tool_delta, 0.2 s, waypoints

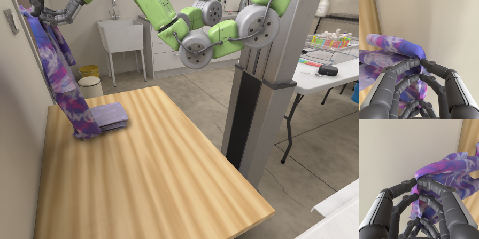R -378 59 629, -73 57 -37, 51 82 25, 0, tips 18 -10 145, 18 5 142, -18 6 143, -18 -8 144. L -326 61 520, -73 57 -36, -52 -82 -25, 0, tips 18 9 145, 18 -7 143, -18 -7 143, -18 8 144. Base. Camera 518, 1 57 82, 100 -1 0

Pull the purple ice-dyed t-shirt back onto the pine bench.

R502500499500500500500t500523487i500472482m500469480r500531481 L498500499500500500500t500477487i500530481m500530481r500469480 B506552500
